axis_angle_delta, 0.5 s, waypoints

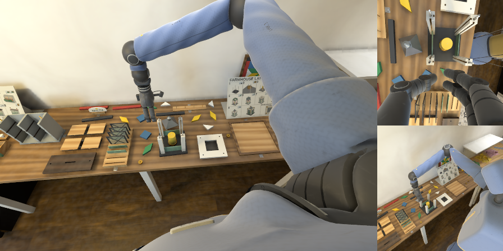R 764 -91 245, -8 0 -100, -95 30 8, 13, tips 0 -18 177, 15 17 178, -15 17 178. Base. Camera 129 -35 898, 58 -26 -77, -40 -91 0

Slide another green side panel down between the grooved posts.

position: -0.5 18.3 -5.2; rotation: -0.29 -0.95 -0.07 13.5; gripper: 1.3; thumb: 0.0 0.0 0.0; index: 0.0 0.0 0.0; middle: 0.0 0.0 0.0
base: 0.0 0.0 0.0
